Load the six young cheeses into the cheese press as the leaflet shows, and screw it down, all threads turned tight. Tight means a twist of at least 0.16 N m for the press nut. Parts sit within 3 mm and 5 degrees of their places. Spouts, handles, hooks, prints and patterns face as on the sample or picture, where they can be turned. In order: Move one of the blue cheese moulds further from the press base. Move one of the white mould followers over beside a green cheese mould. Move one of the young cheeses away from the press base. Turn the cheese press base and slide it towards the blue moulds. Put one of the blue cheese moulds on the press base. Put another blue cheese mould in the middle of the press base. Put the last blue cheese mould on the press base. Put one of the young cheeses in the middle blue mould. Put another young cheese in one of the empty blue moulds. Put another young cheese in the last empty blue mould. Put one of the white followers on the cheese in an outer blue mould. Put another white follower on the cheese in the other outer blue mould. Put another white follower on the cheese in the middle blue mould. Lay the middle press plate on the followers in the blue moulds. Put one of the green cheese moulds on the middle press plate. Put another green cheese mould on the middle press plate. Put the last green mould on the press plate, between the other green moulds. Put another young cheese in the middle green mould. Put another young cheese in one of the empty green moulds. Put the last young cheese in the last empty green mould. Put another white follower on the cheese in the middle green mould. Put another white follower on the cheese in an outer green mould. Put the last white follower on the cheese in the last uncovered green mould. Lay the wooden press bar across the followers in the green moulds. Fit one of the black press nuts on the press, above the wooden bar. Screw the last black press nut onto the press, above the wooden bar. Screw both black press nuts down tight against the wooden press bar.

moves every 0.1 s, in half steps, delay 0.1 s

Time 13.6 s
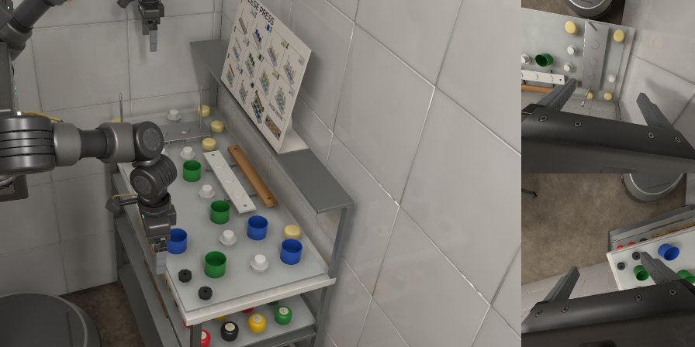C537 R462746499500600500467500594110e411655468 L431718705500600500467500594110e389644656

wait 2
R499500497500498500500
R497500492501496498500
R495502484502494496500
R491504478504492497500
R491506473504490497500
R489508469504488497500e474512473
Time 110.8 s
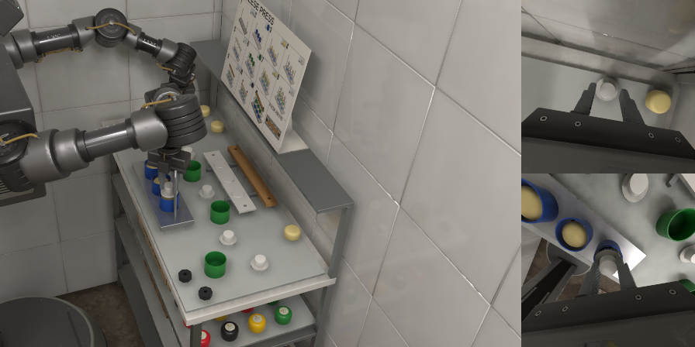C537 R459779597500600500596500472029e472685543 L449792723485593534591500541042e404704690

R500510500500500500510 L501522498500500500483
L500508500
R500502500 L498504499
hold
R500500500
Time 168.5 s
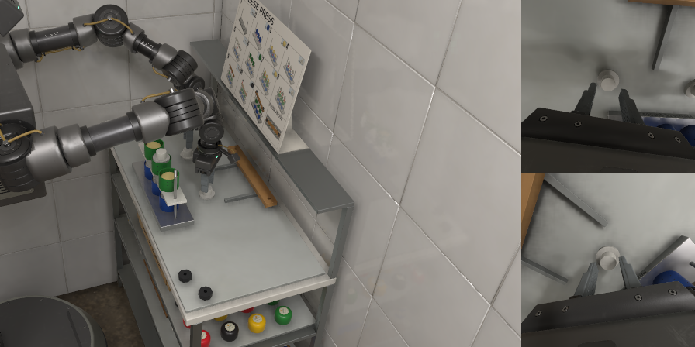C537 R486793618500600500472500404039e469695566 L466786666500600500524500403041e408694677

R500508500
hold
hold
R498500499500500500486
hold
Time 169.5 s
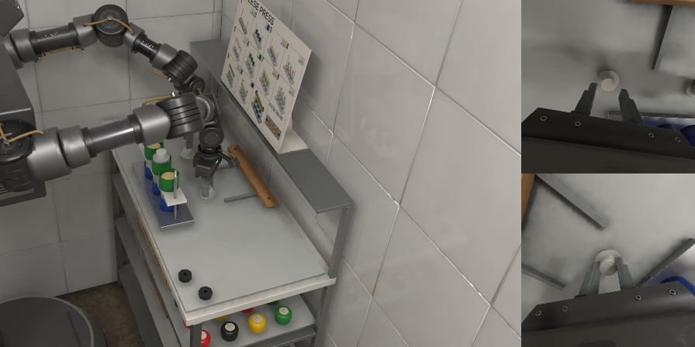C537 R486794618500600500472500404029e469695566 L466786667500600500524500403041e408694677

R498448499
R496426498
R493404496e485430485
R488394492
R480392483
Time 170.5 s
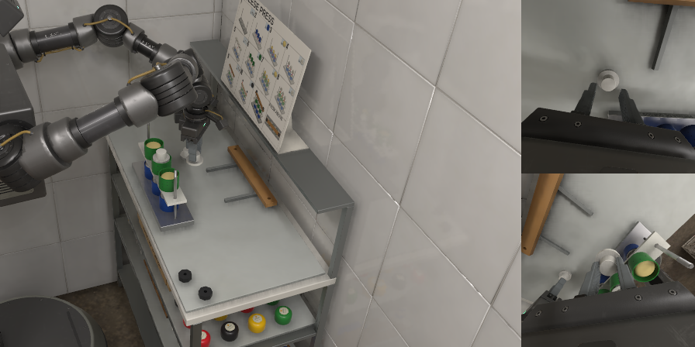C537 R472757607501600501472501404029e464668548 L466786666500600500524500403041e408694677

R430500443
R443502454
R461504471
R477506484
R489504494
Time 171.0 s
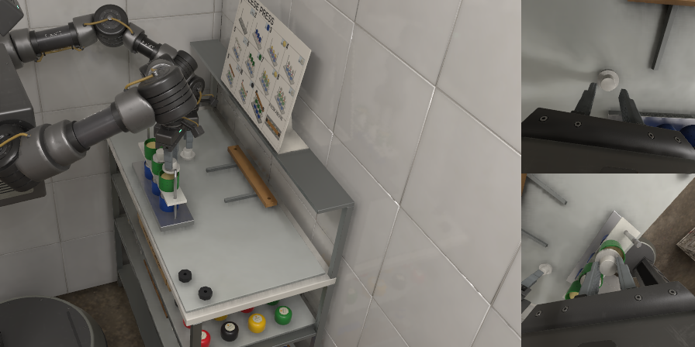C537 R460757597500600500472500404029e465666539 L466786666500600500524500403041e408694677

R496502498
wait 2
R500506500 L500510500
R498512499 L500522500
R498518499 L500536500
R500518500 L500540500
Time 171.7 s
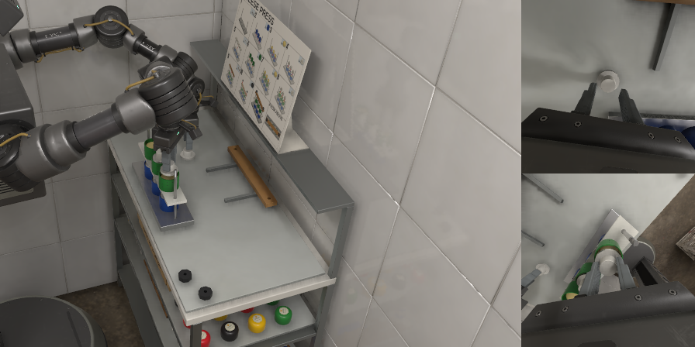C537 R459759597500600500472500404029e465668539 L466789666500600500524500403041e409696677

R500516500 L498536499
R500510500 L498522499
L498510499
hold
hold
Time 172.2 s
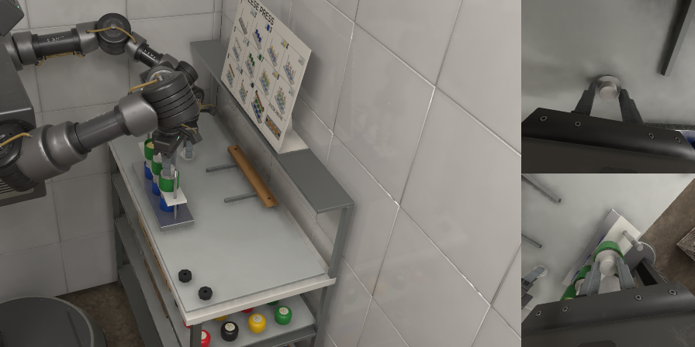C537 R459762597500600500472500404029e466670539 L466795666500600500524500403041e409700677

R500500500500500500510 L500498500500500500484
hold
hold
L500500500
L500498500
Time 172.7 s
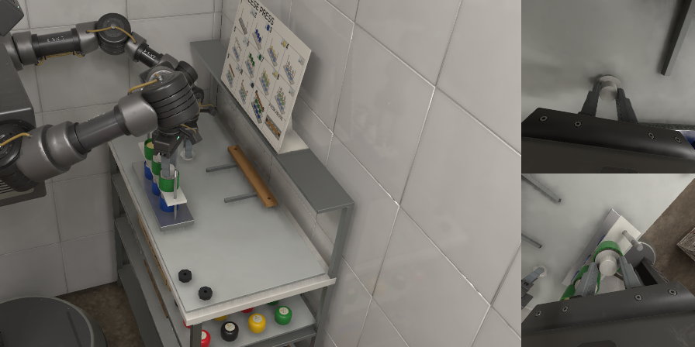C537 R459762597500600500472500404039e466670539 L466795666500600500524500403029e409700677

R498488499 L500490500
R500474500 L500476500500500500496
R504454505501502498500 L496454495
R512442511503506499500e479464493 L490432488
R529450522505512498500 L481416476
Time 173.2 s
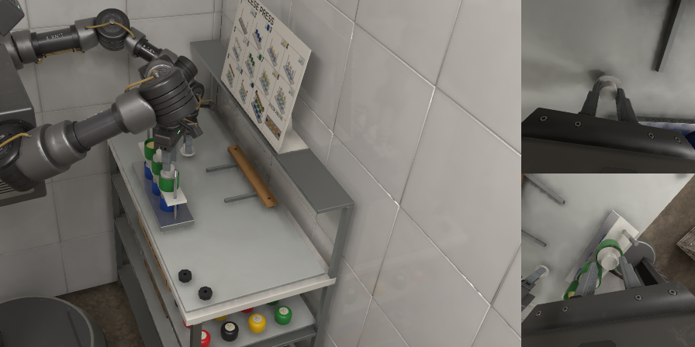C537 R460753598500600501471501404039e463665538 L466786665500600500524500403028e408694678

R545470535509518496514 L469410464
R563498548512526495500 L461412450
R574520557515532492500 L457420444e476432499
R578536558516534490500 L454426436e478436491
R576542558517534489500 L455430431
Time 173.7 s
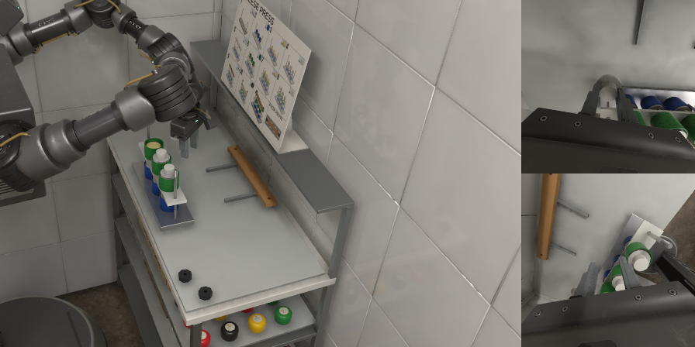C537 R476753610507599511450513414042e465668542 L456765653501600500524500403028e402676679

R574548557517536489500 L454432429
R572550556516536486500 L455440430
R574552557515536485500e510546546 L460456434
R573552558515536485500e506546553 L466476444
R572552557513536484500e503550556 L476504460
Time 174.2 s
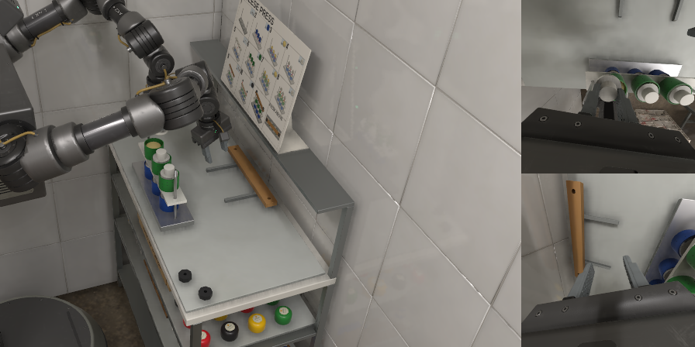C537 R495766624522596519428529437053e468680553 L446752636500600501524500403028e398667674

R571556555513534484500e500554561 L484524474
R571558555511534483500 L491530486
R565556552509532482500 L497522496
R554554544506524488500 L500512500
R541550535505514491500
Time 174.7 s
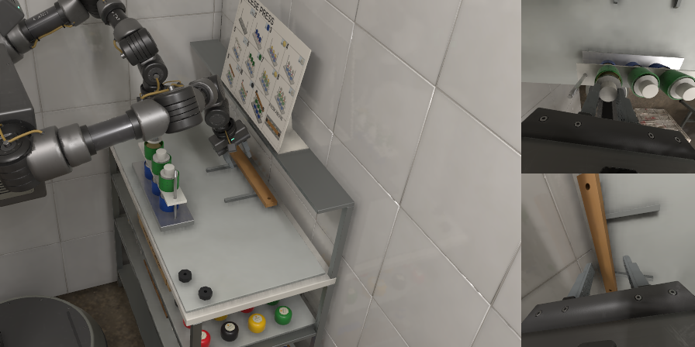C537 R512780637539590519419543461053e467695570 L444757633500600500524500403028e400670674

R524540519503506495500 L498500499
R512530508
R504516502
hold
hold
